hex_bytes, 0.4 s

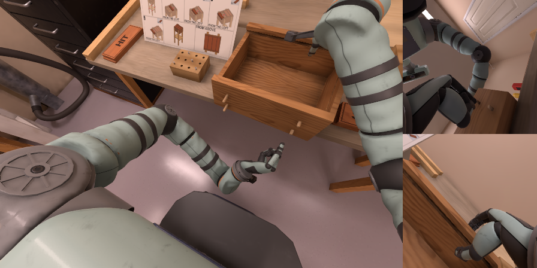R 266 347 402, 11 97 23, 45 -25 86, 42, tips 13 11 104, 17 65 105, 4 66 104. L 150 436 140, 64 -24 73, -27 82 50, 0, tips 18 -37 68, 14 -44 106, 5 -37 62. Base. Head 27 50. Camera 1179, -14 91 39, 99 15 0

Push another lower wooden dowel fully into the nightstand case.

BFE82F81980E7E782E87980080080080F80C80A7F88308124509F26E6800800800FFF80080080080B81F7FD800800800800800800800800
